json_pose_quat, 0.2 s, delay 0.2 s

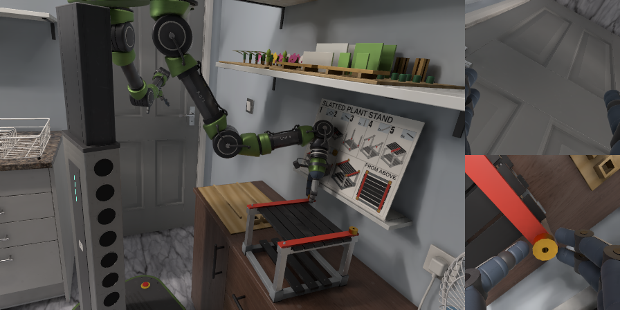R 464 -570 1009, 7 5 -100, 81 59 8, 27, tips 0 -22 145, 12 21 146, -12 22 147. L 531 685 1111, 33 34 -88, -94 6 -33, 126, tips 0 75 145, 12 -74 147, -12 -74 147. Base. Camera -440 -1066 1471, 66 68 -32, 73 -67 8
{"right": {"position": [0.464, -0.570, 1.009], "rotation": [0.018, 0.454, 0.890, 0.036], "gripper": 0.027, "thumb": [0.000, -0.022, 0.145], "index": [0.012, 0.021, 0.146], "middle": [-0.012, 0.022, 0.147]}, "left": {"position": [0.531, 0.685, 1.111], "rotation": [0.247, -0.685, 0.686, 0.004], "gripper": 0.126, "thumb": [0.000, 0.075, 0.145], "index": [0.012, -0.074, 0.147], "middle": [-0.012, -0.074, 0.147]}, "base": [0.000, 0.000, 0.000]}

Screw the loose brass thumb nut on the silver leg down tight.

{"right": {"position": [0.466, -0.570, 1.010], "rotation": [0.014, 0.320, 0.947, 0.040], "gripper": 0.031, "thumb": [0.000, -0.025, 0.146], "index": [0.012, 0.023, 0.146], "middle": [-0.012, 0.023, 0.147]}, "left": {"position": [0.532, 0.685, 1.111]}}
